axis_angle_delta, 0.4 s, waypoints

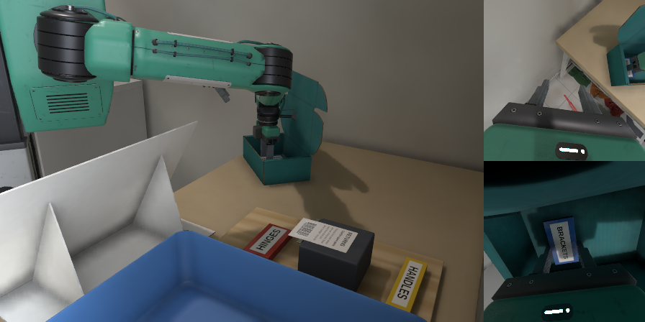R 611 42 17, 0 0 -100, -10 -99 0, 49. L 568 334 165, 55 -16 -82, -30 -95 -1, 60. Base. Camera 105 -1077 511, 32 87 -38, 94 -35 0

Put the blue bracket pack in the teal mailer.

right position: 0.0 0.1 -0.1; rotation: -0.11 0.12 0.99 0.5; gripper: 6.2
left position: 0.0 0.0 0.0
base: 0.0 0.0 0.0
